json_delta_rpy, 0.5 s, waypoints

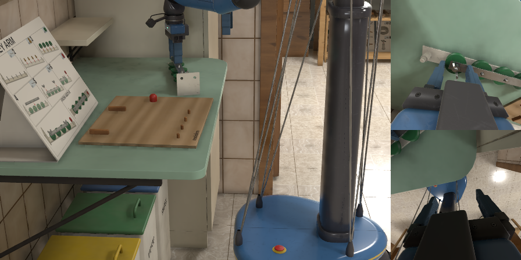R 271 -177 130, 0 0 -100, -4 -100 0, 94. L 447 -88 47, 0 0 -100, -35 94 0, 52. Base. Camera 176 1997 597, 9 -93 -36, -100 -9 -2

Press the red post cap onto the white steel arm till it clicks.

{"right": {"position": {"x": 0.1, "y": 0.1, "z": 0.0}}, "left": {"position": {"x": 2.5, "y": 40.0, "z": 47.0}, "rotation": {"roll": 0.0, "pitch": -0.1, "yaw": 12.7}}}
